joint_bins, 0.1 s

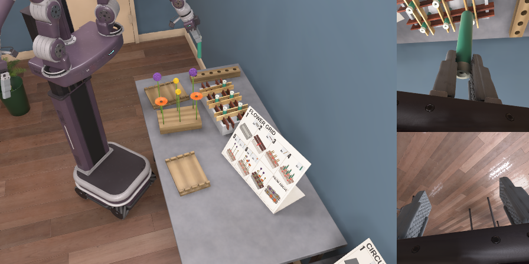R joints 82 -18 15 121 0 41 1, 98 -497 575, 5 -35 -94, 99 14 0, 94. L joints 26 8 36 97 -1 15 2, 452 389 432, 37 18 -91, -46 89 -1, 20. Torso joints 889. Base. Camera 1267 -1016 1442, -35 60 -72, 87 50 0

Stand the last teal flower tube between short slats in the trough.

131 128 128 128 131 128 123 255 129 126 129 130 130 127 125 31 128 128 128 128
